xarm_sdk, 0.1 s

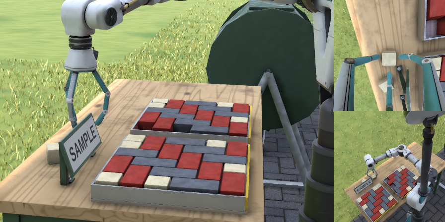R 680 -66 69, 0 0 -100, -65 76 0, 66, tips 0 -39 200, 34 20 199, -34 20 199. Base. Camera 502 1377 518, -3 -96 -28, -100 3 2
arm.set_servo_cartesian([679.9, -65.7, 69.1, -180.0, -0.2, -139.3])
arm.set_gripper_position(318)
arm.move_thumb(0.0, -39.2, 199.8)
arm.move_index(33.9, 19.7, 199.4)
arm.move_middle(-33.8, 19.7, 199.3)
base.move(0.0, 0.0, 0.0)

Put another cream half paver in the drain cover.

arm.set_servo_cartesian([679.1, -67.8, 60.8, -179.9, -0.1, -139.3])
arm.move_index(33.6, 19.3, 199.5)
arm.move_middle(-33.9, 19.8, 199.4)
